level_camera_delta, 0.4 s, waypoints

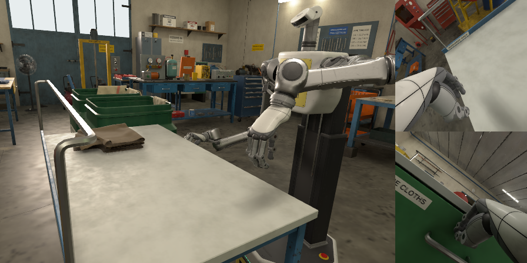R -52 511 1463, -62 67 -41, -56 -74 -37, 0, tips 17 42 133, 25 52 135, 6 51 133, -11 55 131. L 195 252 673, 21 97 14, 79 -25 55, 30, tips 15 -28 135, 24 -73 135, 7 -73 135, -11 -74 131. Base. Camera 1236, 1 26 96, 100 -4 0

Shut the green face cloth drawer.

R494501495500500500500t501504499i501502500m501503502r500500500 L500500500500500500499t500499500i500500500m500501500r500500500 B500500500
